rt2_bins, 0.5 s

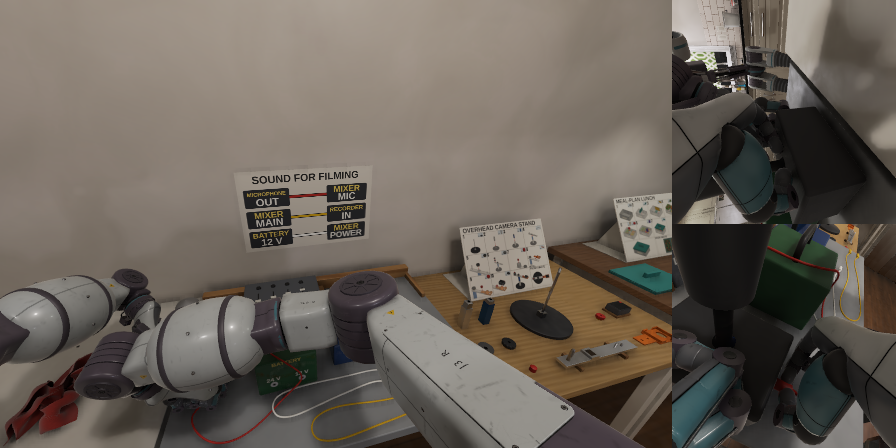R 649 199 25, 14 17 -97, 3 -98 -17, 0, tips 23 43 133, 28 70 136, 9 56 79. L 755 221 82, -1 -82 -58, 100 0 0, 12, tips 24 -36 133, 26 -82 135, 9 -54 93. Base. Head -14 24. Camera 199 -23 665, 89 -21 -41, -23 -97 0

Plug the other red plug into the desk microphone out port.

0 132 128 128 128 128 128 255 127 124 131 127 131 131 128 128 128 128 128 128 128 128 128 221 128 128 128 128 128 128 128 128 128 128 128 128 128 128
